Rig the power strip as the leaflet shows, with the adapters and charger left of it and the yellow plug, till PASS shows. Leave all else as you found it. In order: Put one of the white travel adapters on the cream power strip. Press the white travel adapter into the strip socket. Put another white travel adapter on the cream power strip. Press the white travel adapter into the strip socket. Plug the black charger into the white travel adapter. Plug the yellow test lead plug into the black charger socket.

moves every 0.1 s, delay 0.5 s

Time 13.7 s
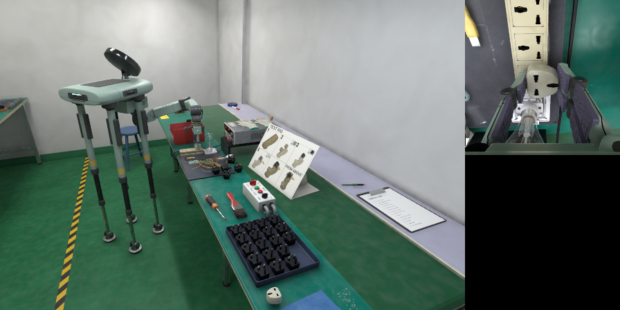C526 R437689691500600503471497596045e408638774

hold
R500492500
R500485499499500500500
R500482497498500500500
R501485496497500500500
R501491497
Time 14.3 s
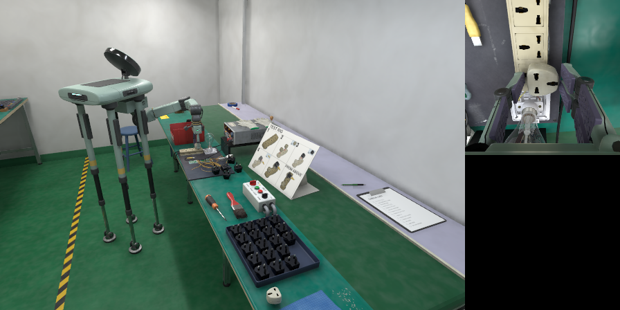C526 R437689691500600503471497596051e408638774

hold
hold
R500500500500500500464
hold
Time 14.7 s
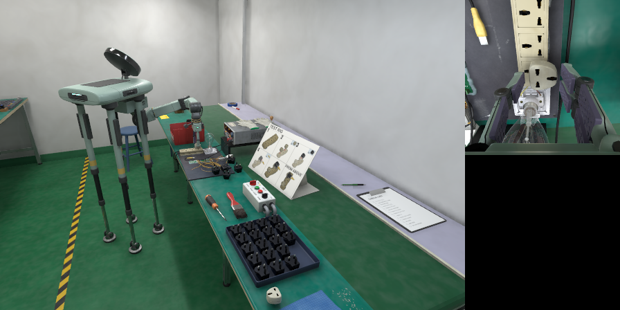C526 R437683690500600500471499596051e407636773

hold
hold
hold
hold
hold
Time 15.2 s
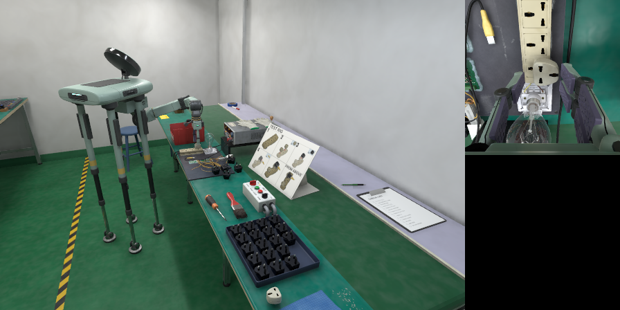C526 R437682690500600500471500596050e407636773

hold
R500501500
R500507500
R500513500
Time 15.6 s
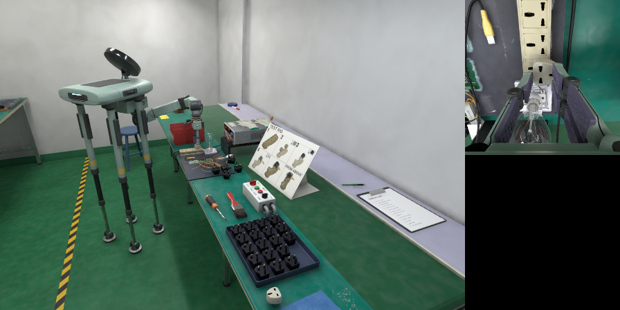C526 R437682690500600500471500596019e407636773

R500516500
R500517500
R500518500
hold
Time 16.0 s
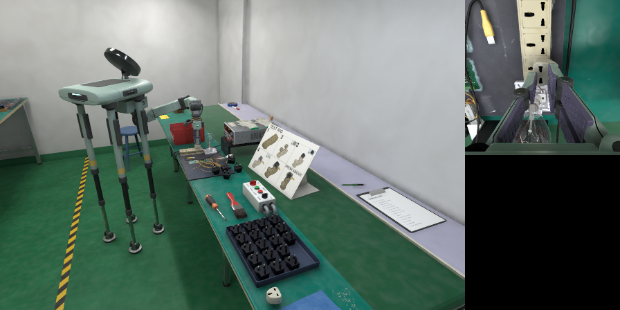C526 R437683690500600500471500596015e407636774

hold
R501509500
R501501500
R500494500
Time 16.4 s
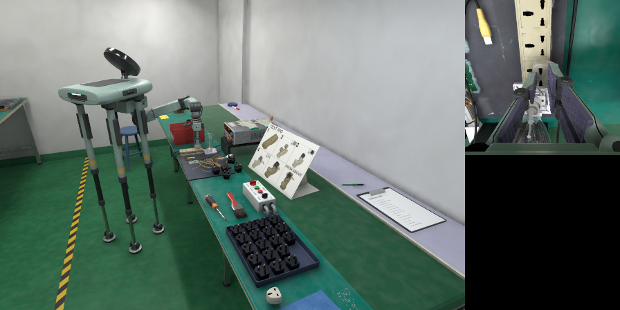C526 R437685690501600500471500596016e407637774

R500489500
R500490500
hold
hold
hold
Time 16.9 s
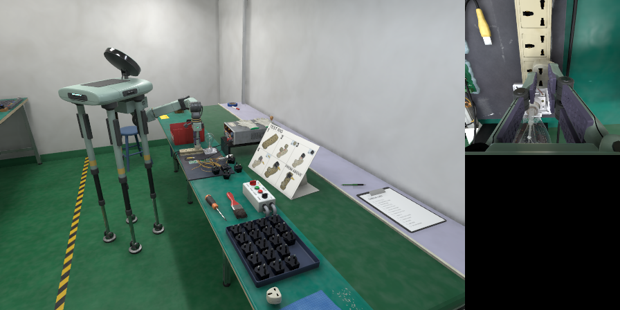C526 R437684690500600500471500596015e407636773

R500488499499501499500
R500475498498502499500
R498467493495503498500
R495467485493504497540
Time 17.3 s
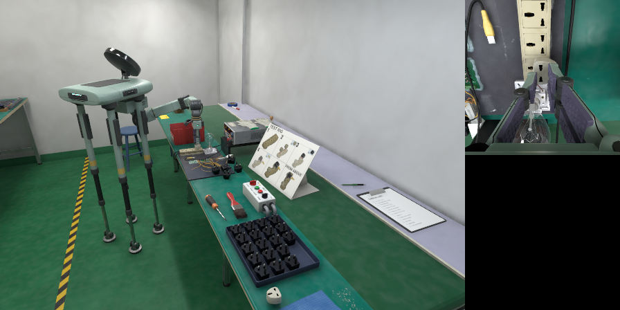C526 R437681690500600500471500596015e407635773

R492464472489506495540
R488458458485509493540
R485456451483510491540
R484457449482510490540
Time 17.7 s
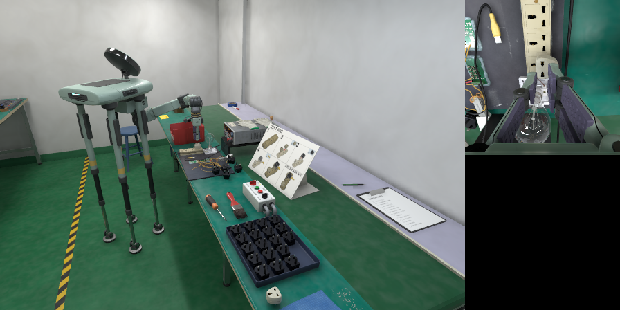C526 R437673688501600496474504596015e406632773

R484458449483509490535
R486461453486508491500e502499478
R489471463490505494500e505506476
R492480474493503496500e504505481
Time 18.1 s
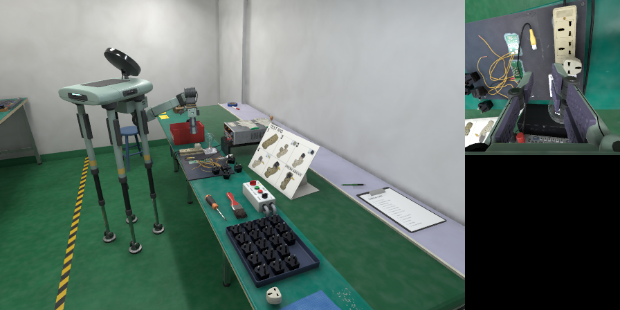C526 R432656673509597476486525596035e405628769

R497490487
R499497496
hold
hold
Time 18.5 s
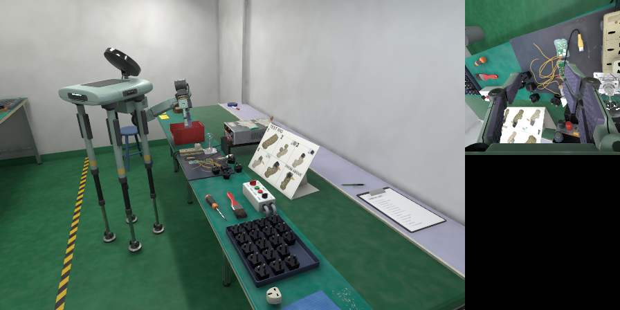C526 R426640653517588456501544590070e406626760

hold
B499499500
B498497499
B496494498
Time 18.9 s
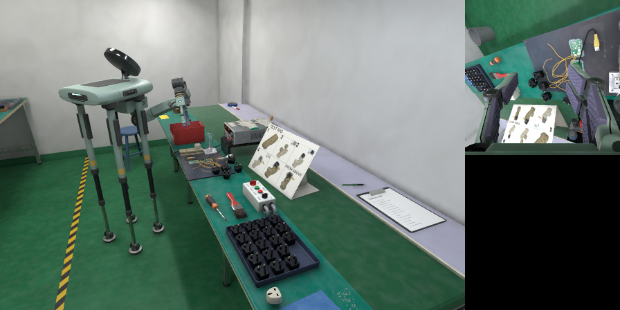C526 R425637650518587454503547588070e406626758

B494492498
B493490498
B492488497
B490485496
B488483495
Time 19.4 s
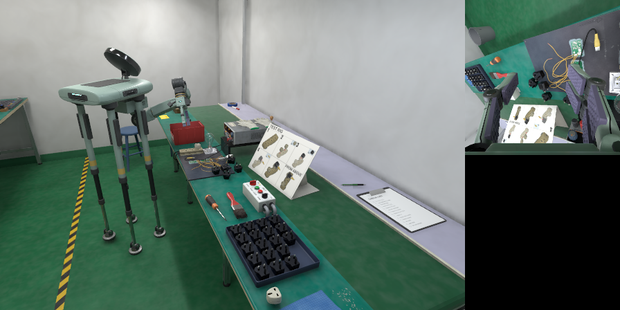C526 R426637649518587453503547588070e407626756

B486481495
B485479494
B483477494
B483475493
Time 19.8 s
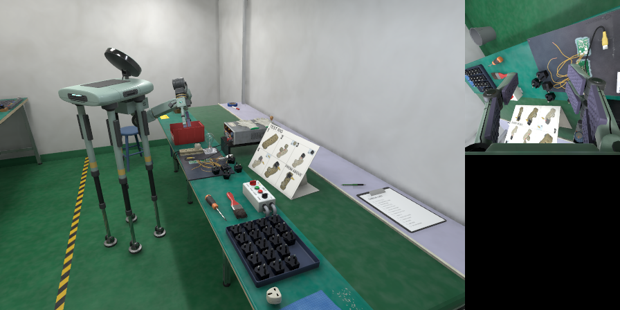C526 R428637643518587453504547588070e410627750

B481474493
B479471492
B478470492
B477467491
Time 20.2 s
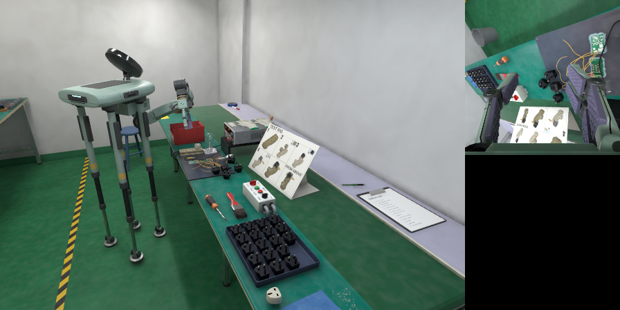C526 R432637631517587453505547588070e416626738

B476466491
B475465490
B474463490
B473462490
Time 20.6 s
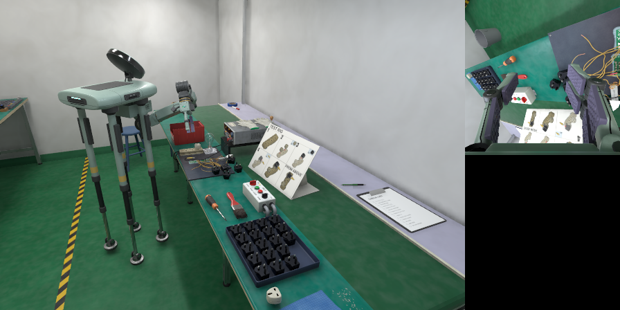C526 R437637616516587453507547588070e424626722

R500500500 B471460489
B470459489
B470458488
B470457488
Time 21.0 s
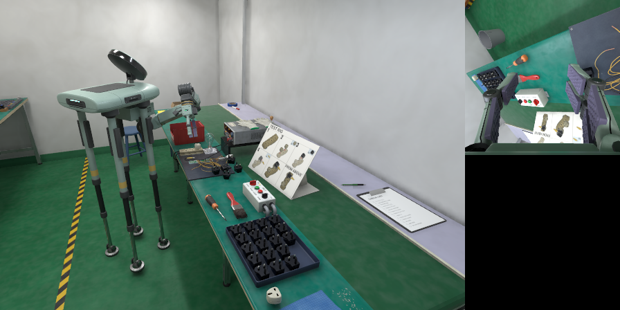C526 R443637596514587452510547588070e433626702

B468456488
B468456488
B468456488
B468454488
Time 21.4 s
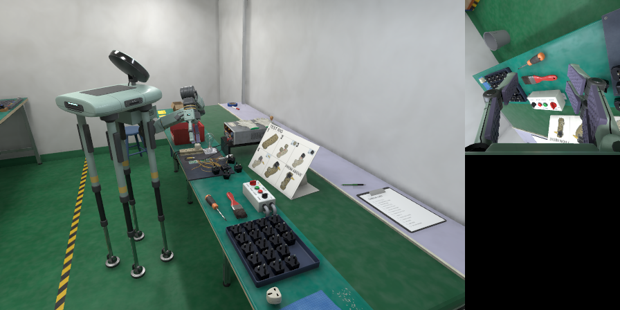C526 R450637570513587452513547588070e443626679

B467454488
B466453487
B466453487
B466453487
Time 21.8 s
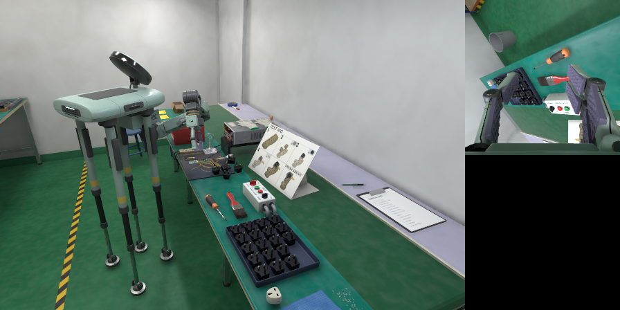C526 R455637547511587451516547587070e453626653

B466453487
B466453487
B466453487
B466453487
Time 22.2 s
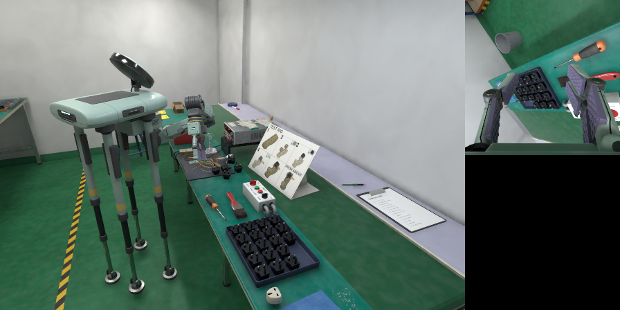C526 R460637519509587451519547586070e462626625

B467454488
B468455488
B469456488
B470457488
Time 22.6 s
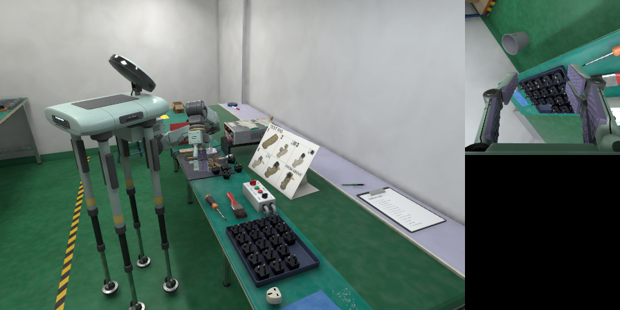C526 R465637492507587451522547586070e470626597

B469457488
B470458489
B470459489
B471460489
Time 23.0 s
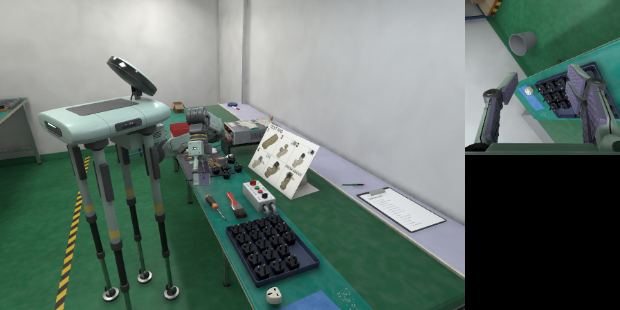C526 R468637461505587451526547585070e477626570

B473462489
B474464490
B475465491
B476466491
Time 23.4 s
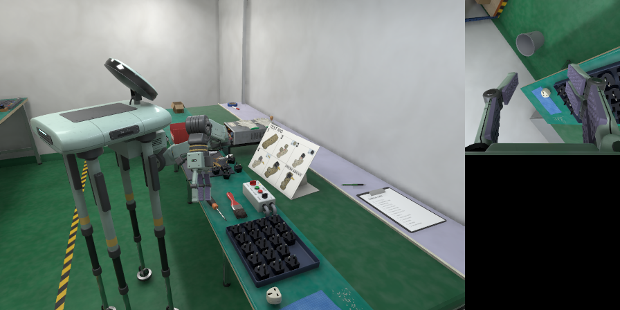C526 R470637439504587450528547584070e483626544

B478468491
B478470492
B479471492
B481473493
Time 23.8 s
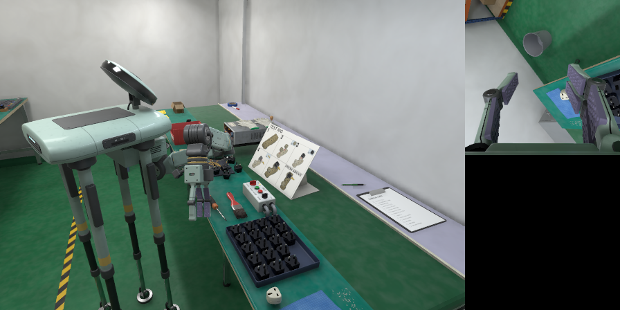C526 R471637413502587450531547583070e487626521

B482475493
B484477494
B485479494
B487481495
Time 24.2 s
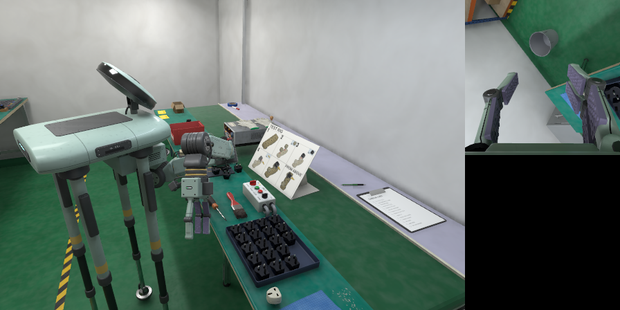C526 R471637394501587450533547582070e490626502

B488483496
B490486496
B492488497
B493490497
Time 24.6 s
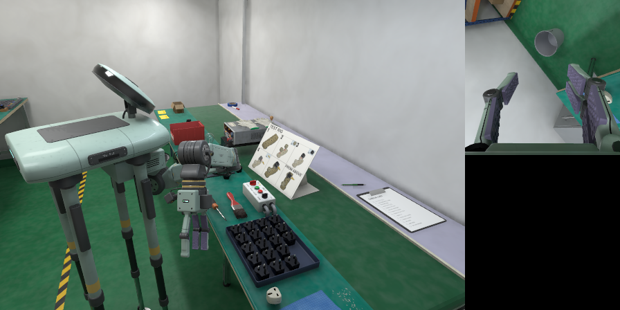C526 R471637382500587450535547581070e492626488

B494492498
B496495498
B498497499
hold
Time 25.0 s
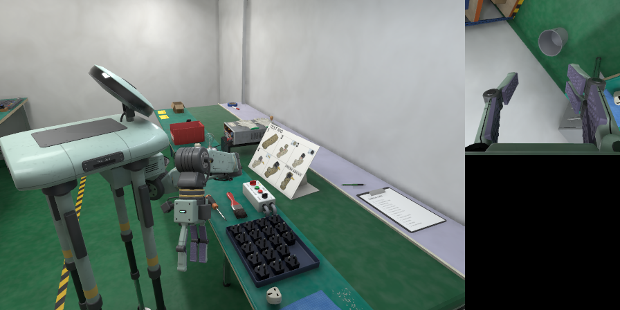C526 R471637372499587450536547581070e493626479

hold
hold
R511505505502494503500
R523511511504486507500
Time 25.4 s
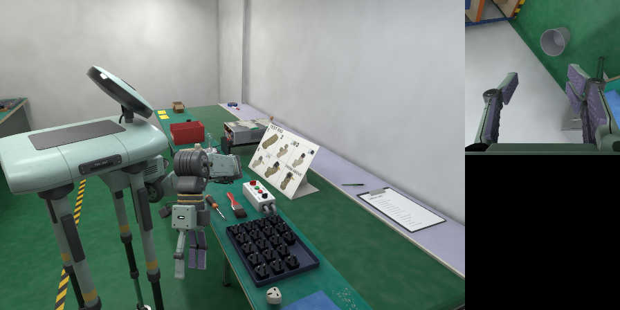C526 R471637368499587450536547581070e494626475

R534515517506477512500
R538517519508470515500
R540519520509465516500
R538518519509463515500
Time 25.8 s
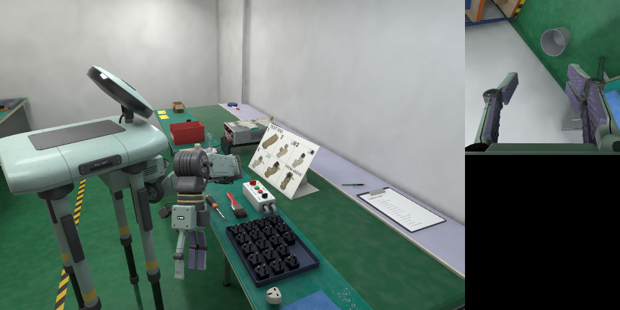C526 R474638369500588452529546584070e494627476

R537517518510462514500
R534517517510461513500
R534517517510460511500
R533517517510461510500
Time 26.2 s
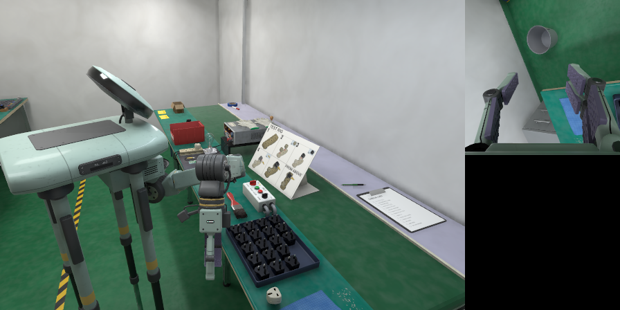C526 R488645376499592461487539591070e496628482

R534518518510460509500
R535519518510459507500
R535520518510460505500
R535521517509461504500
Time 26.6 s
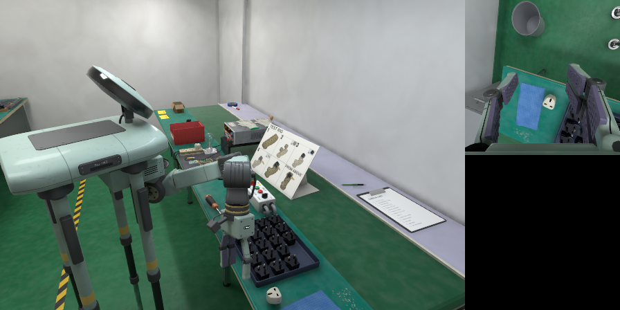C526 R505653385500597476427516566070e496627483

R530521514508468502500
R523522512506475500500
R515526508505480500500
R507528504504485500500e505514499
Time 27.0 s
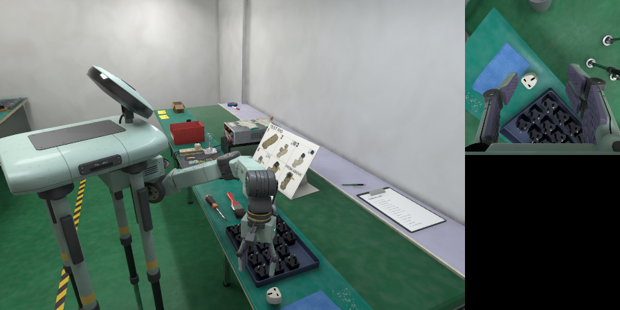C526 R518660392499599488402502521070e496627482

R502526501502491500500
R500520500
R500511500
hold
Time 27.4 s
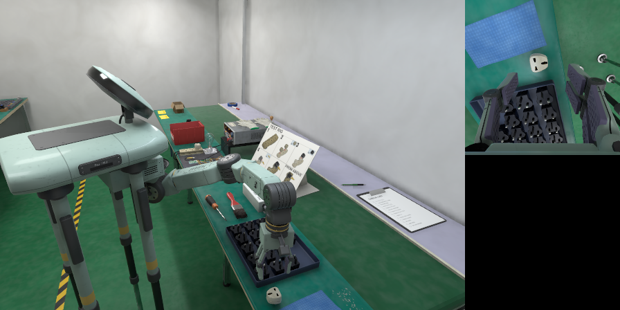C526 R528670397500600498402499481070e497629480

hold
hold
R499511500501500499486
R499522500
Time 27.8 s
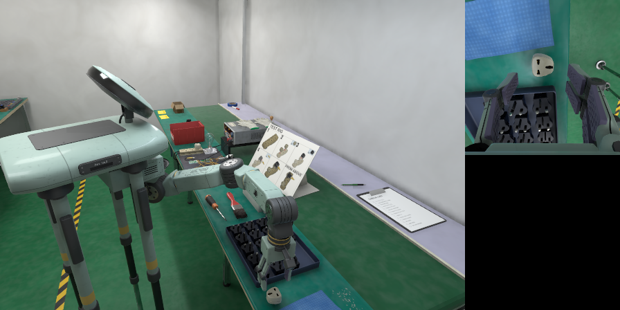C526 R529679397500600500404500473070e498634481

R500530500
R500530500
R500523500
R500515500
R501508500
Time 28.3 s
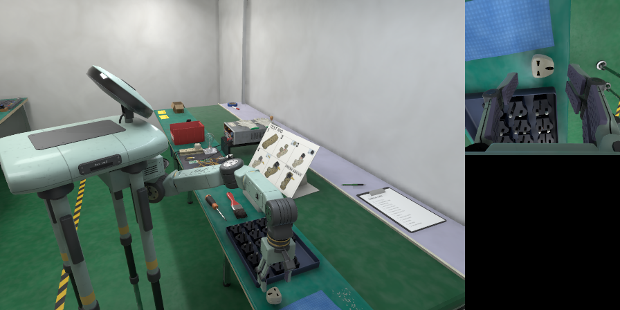C526 R528682397500600500404501473068e499636481

hold
hold
hold
R500499500500500500460
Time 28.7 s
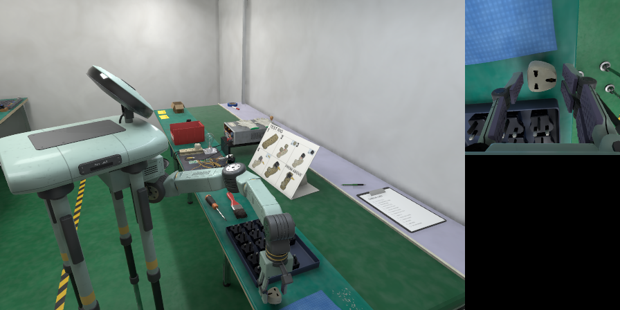C526 R528693397500600501404501473056e501640482

R500499500500500500460
R500500500500500500460
R500500500500500500460
R500500500500500500460
R500500500500500500490
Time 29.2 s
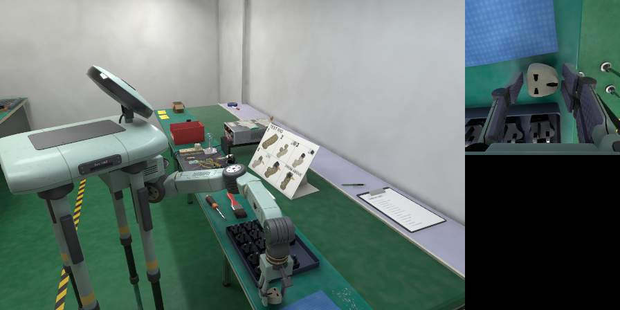C526 R529694397501600501404501473055e501641482

R500500500500500500490
R500500500500500500490
R500496500
R500488500
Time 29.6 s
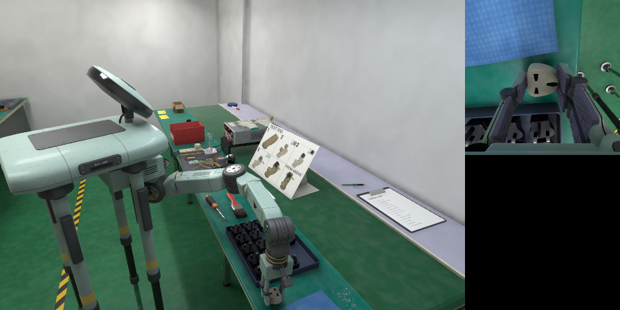C526 R529694397501600500404501473041e501641482

R500482500
R500483500
R499486500501500500500
R499487500
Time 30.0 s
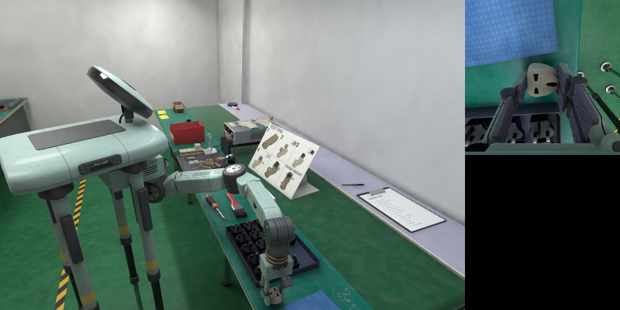C526 R529694397500600501404501473040e501640482

R500489500
R500495500
hold
hold
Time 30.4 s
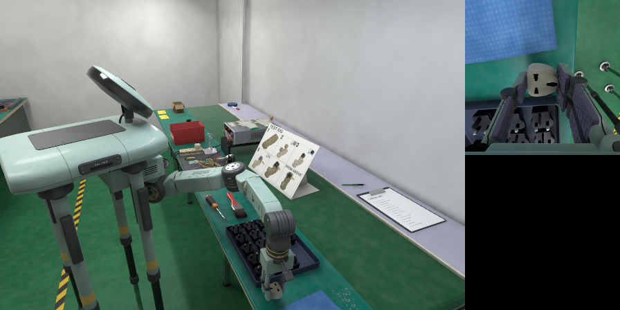C526 R529688397501600501404501473040e500637481

hold
R500498500
R500492500e500492501
R500484500e500484501
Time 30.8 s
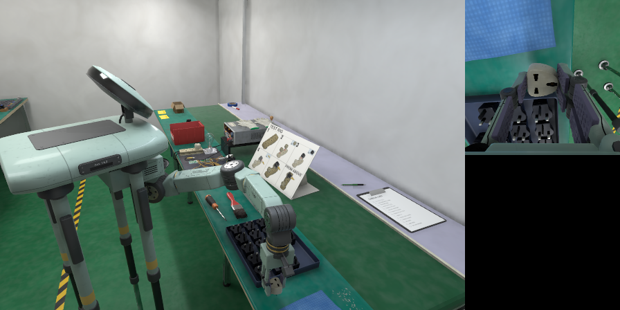C526 R529684397501600501404501473040e499636481

R500477500e500477501
R500474500e499476500
R500473500e499476500
R500475500e500477500
R500476500e500476501
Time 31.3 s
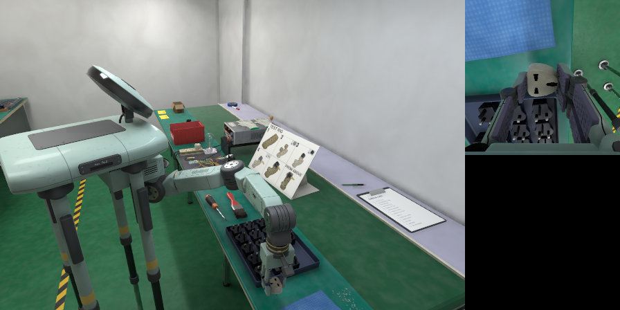C526 R529681397501600501404501473040e499632481

R500477500e500477501
R500480500e500478501
R500487500e501483502
hold
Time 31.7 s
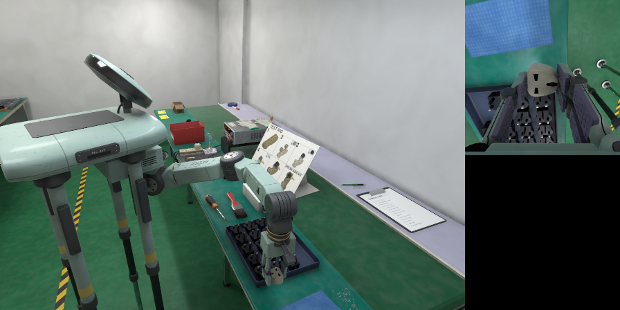C526 R528669397501600501404501473040e499622481

hold
hold
hold
hold
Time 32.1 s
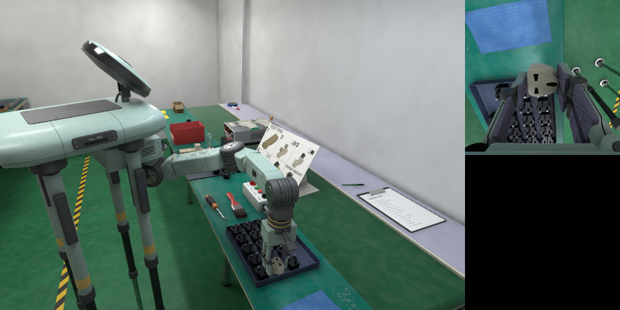C526 R528661397501600501404501473040e499613481

hold
B500501500
B501503500
B502504500
